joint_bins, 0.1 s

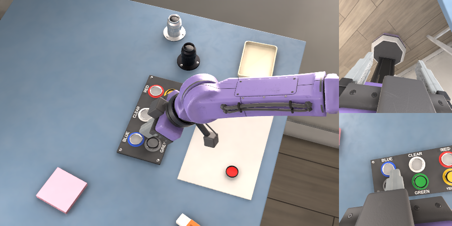R joints 124 -11 -40 69 46 -41 20, 692 -448 29, 44 -36 -83, -63 -77 0, 0. L joints 132 11 82 87 93 114 -144, 405 -41 171, 0 0 -100, 0 -100 0, 94. Torso joints 599. Camera 874 168 1077, -19 -51 -84, -93 37 -1

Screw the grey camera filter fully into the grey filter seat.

130 125 129 132 128 130 127 0 128 128 128 128 128 128 128 255 128
